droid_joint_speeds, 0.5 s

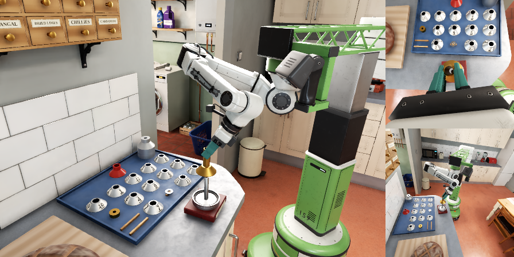R joints 46 110 -89 138 -98 100 138, 658 0 240, 37 -40 -84, -74 -67 0, 23. Torso joints 504. Base. Camera 1120 692 689, -46 -79 -40, -87 50 1

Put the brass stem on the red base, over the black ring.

[-0.05, -0.02, -0.08, 0.01, -0.04, -0.02, 0.08, 1.00, -0.002, 0.000, 0.000, 0.000]
